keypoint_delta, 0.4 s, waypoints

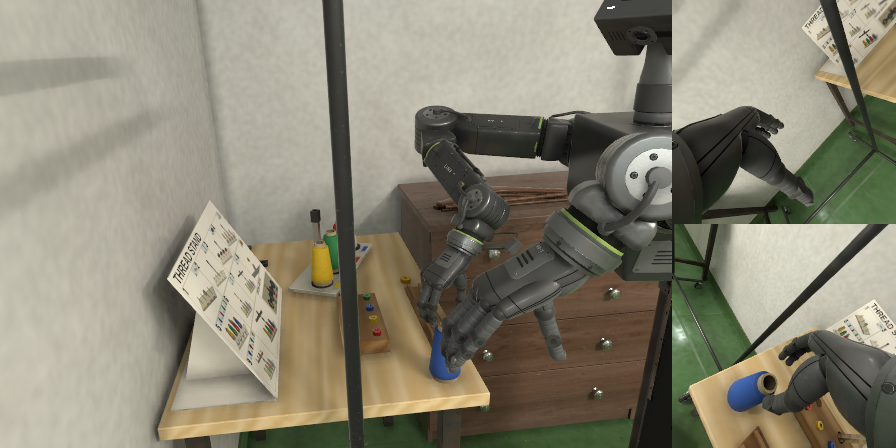R 170 468 759, 0 100 0, -87 0 -50, 52, tips 12 7 104, 20 71 106, 6 71 105, -9 34 55, -18 33 50. L 145 288 394, 0 100 0, 100 0 -10, 81, tips 13 10 103, 18 -89 104, 3 -90 105, -11 -90 102, -24 -88 86. Base. Camera 605, -2 35 94, 100 6 0

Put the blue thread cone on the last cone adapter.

R502550501504499502496499498t500500500i500500500m500500500r500500500l500500500 L500500500500500500500500500 B500500500
